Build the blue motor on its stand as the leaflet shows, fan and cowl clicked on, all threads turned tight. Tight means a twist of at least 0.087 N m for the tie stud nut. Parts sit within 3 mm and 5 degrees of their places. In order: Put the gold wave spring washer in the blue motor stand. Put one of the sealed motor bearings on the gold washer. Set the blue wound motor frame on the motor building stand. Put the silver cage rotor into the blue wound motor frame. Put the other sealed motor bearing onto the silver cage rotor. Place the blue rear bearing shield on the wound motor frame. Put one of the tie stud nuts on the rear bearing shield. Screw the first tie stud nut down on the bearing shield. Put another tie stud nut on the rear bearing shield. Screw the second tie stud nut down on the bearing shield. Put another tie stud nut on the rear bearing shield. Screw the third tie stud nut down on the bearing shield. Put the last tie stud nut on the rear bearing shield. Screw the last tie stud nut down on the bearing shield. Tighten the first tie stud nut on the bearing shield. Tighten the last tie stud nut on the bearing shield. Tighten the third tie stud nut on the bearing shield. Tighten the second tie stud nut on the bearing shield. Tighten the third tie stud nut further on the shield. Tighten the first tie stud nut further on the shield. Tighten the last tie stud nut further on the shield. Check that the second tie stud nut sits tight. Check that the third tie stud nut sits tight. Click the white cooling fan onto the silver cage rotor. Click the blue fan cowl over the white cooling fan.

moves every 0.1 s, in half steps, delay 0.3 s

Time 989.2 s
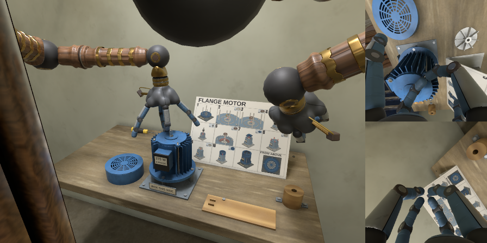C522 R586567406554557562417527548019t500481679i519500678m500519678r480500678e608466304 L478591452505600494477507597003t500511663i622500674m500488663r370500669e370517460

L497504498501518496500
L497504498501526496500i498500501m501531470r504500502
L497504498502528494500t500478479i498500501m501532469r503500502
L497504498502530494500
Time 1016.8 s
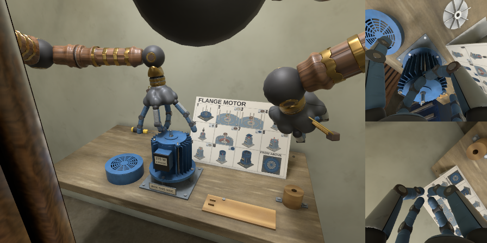C522 R586567406554557562417527548019t500481679i519500678m500519678r480500678e608466304 L478591452511599491527506596003t500511663i615500677m502488663r384500677e366516460

hold
hold
hold
hold
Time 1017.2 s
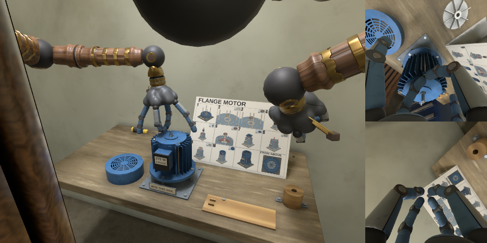C522 R586567406554557562417527548019t500481679i519500678m500519678r480500678e608466304 L478591452511599491527506596003t500511663i615500677m502488663r384500677e366516460

hold
Lt501477476m494533468
Lt501477476
Lt501477476
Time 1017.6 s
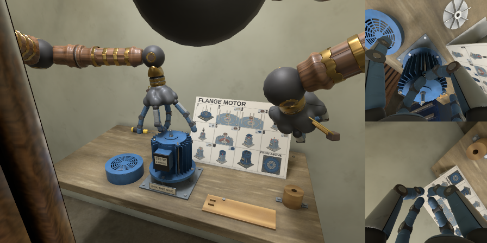C522 R586567406554557562417527548019t500481679i519500678m500519678r480500678e608466304 L478591452511599491527506596003t500511663i615500677m502488663r384500677e366516460

Lt501477476
Lt501477476
Lt501477475m494532468
Lt501477476
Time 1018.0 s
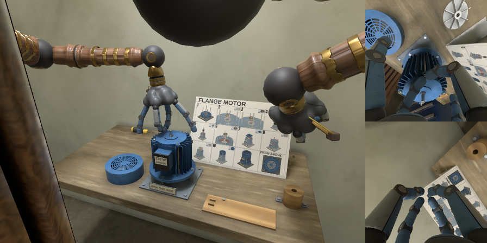C522 R586567406554557562417527548019t500481679i519500678m500519678r480500678e608466304 L478591452511599491527506596003t500511663i615500677m501488663r384500677e366516460

Lt501477476
Lt501477476
Lt501477476
Lt501477476
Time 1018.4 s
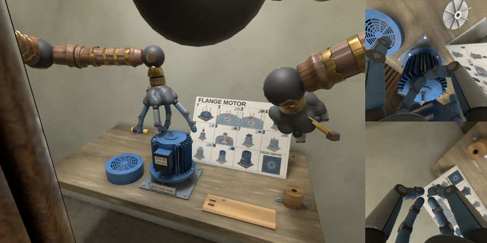C522 R586567406554557562417527548019t500481679i519500678m500519678r480500678e608466304 L478591452511599491527506596003t500511663i615500677m501488663r384500677e365516460

Lt501477476
L497504498501506498500t501477476
L497504498499514497500t501477476
L497504498499520497500t501477476
L498504499501522496500t502477475e499494502
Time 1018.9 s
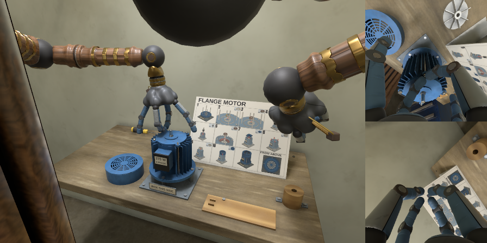C522 R586567406554557562417527548019t500481679i519500678m500519678r480500678e608466304 L478591452511599491527506596003t500511663i615500677m501488663r384500677e366516460

L498504499501516496500t502477475
Lt502477475
L498504499500502500500t502477475
Lt502477475
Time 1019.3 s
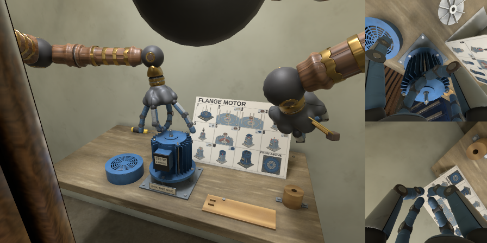C522 R585567406554557562417527548019t500481679i519500678m500519678r480500678e608466304 L477591452512599489540505592004t500511663i615500677m500488663r384500677e365516460

Lt502477475
L498504499501506498500t502477475
L498504499499516497500t502477475
L498504499499520497500t501477475
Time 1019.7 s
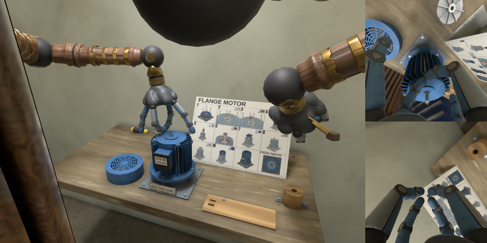C522 R586567406554557562417527548019t500481679i519500678m500519678r480500678e608466304 L477591452512599489541505591004t500511663i615500677m500488663r384500677e365515460

L498504499501520496500t502477475
L499504497501516496500t501476475m497533468
Lt501477475m498533468
L499504497500502500500t501476475m499533467
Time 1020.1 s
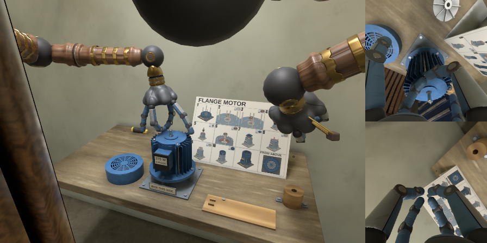C522 R586567406554557562417527548019t500481679i519500678m500519678r480500678e608466304 L477591452512599488551505586004t500511663i615500677m499488664r384500677e365515460

Lt502477475
Lt501477475m501533467
Lt501477475
L498498499
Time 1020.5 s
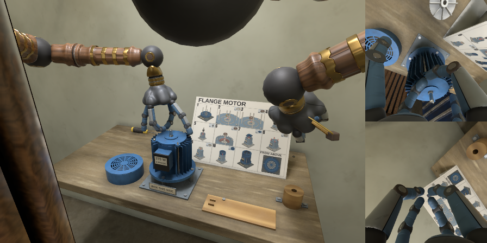C522 R585567406554557562417527548019t500481679i519500678m500519678r480500678e608466304 L477591452512598487555504583004t500511663i615500677m496487664r384500677e364515460

Lt501477476m505533467
hold
Lt501478477m508533466
L498498499
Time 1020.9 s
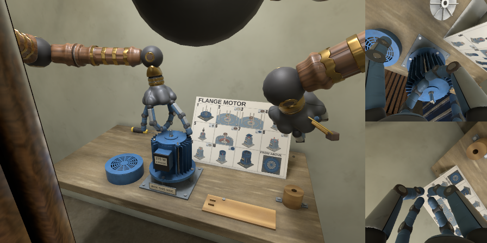C522 R585567406554557562417527548019t500481679i519500678m500519678r480500678e608466304 L477591453512598487555504583003t500510662i615500677m492488664r384500677e364515460

hold
Lm509533466
hold
hold
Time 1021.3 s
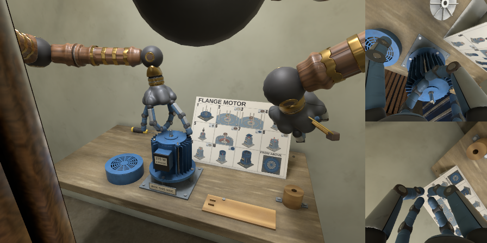C522 R586567406554557562417527548019t500481679i519500678m500519678r480500678e608466304 L477591453512598487555504583003t500510662i615500677m492488664r384500677e364515460

Lt500488489m504519484
Lt500499500m500501500
Lt500501500m500499500
Lt500502500m500498500
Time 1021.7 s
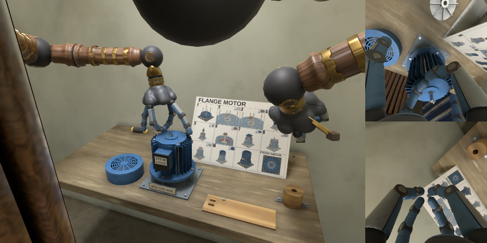C522 R586567406554557562417527548019t500481679i519500678m500519678r480500678e608466304 L477591453512598487555504583003t500510662i615500677m492488664r384500677e364515460

L497500498t500503500m500497500
Lt500506500i509500496m502494500r491500496
Lt500509500i517500491m505491499r483500491
Li517500490m506493499r480500488
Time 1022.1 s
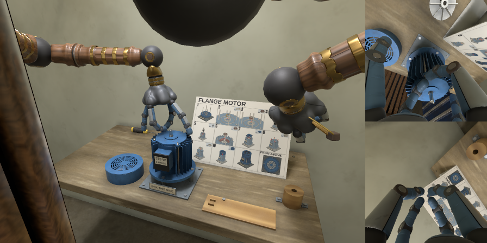C522 R586567406554557562417527548019t500481679i519500678m500519678r480500678e608466304 L477591453512598487555504583005t500512662i615500677m492487664r384500677e364515460

Lt500505501i516500489m505496500r481500487
Li514500489r486500489
Li512500491r491500493
Lm501500500r495500496
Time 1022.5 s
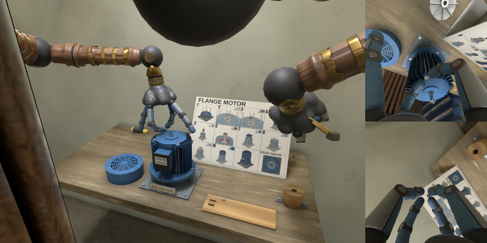C522 R586567406554557562417527548019t500481679i519500678m500519678r480500678e608466304 L477591452512598487555504583022t500521662i631500669m497479663r367500668e364515460

hold
hold
L501498496501464506500m500501500e509526494
L503498495502428511500t500495497i499500501m500508495r501500501
L503498492500416514500t500498500i500500499m500503500r500500499
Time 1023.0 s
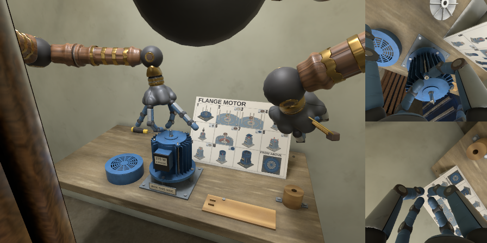C522 R586567406554557562417527548019t500481679i519500678m500519678r480500678e608466304 L477591452512598487555504583024t500522663i646500658m500478663r354500658e364515460

L501498496499414516500t500496498i499500500m500506497r501500500
L501500498497412515500t500491494i497500502m500513491r503500503e531512501
L500500500496410517500t500499499i503500497m500502499r497500497
L498498499493412517500t500496498i503500498m500507496r498500498
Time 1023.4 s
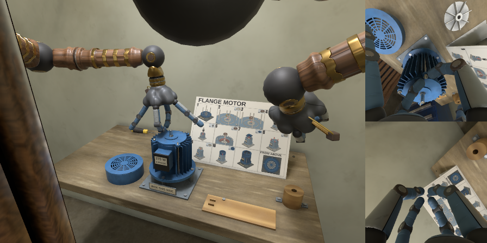C522 R586567406554557562417527548019t500481679i519500678m500519678r480500678e608466304 L477591452510599492516506599016t500519661i645500659m500483661r355500659e366520459

L498498499494442513500t500504505i503500497m500492507r496500496
Li505500496
L497500498500498500500i505500495
hold
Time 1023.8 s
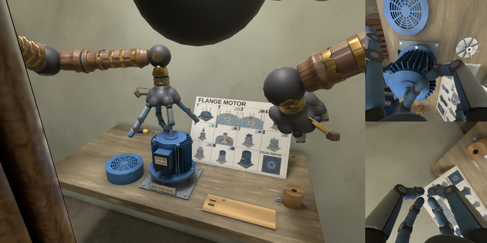C522 R586567406554557562417527548019t500481679i519500678m500519678r480500678e608466304 L477591452502600493450507586006t500515659i640500663m500489658r357500660e372523458

Lt500498500m500502500
L498498499t500495500m500505500
Lt500495500
Lt500495500m500505500
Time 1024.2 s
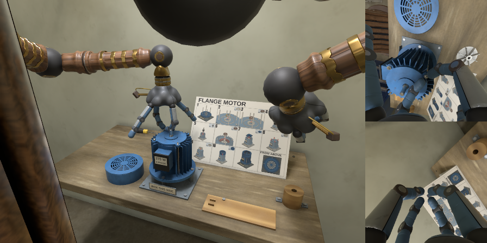C522 R586567406554557562417527548019t500481679i519500678m500519678r480500678e608466304 L477591452501600492442507581015t500517663i645500658m500483663r355500658e373524458

Lt500500499m500505500
Lt500501500m500505500
Lt500496497i499500501m500505496
Li497500503r503500503
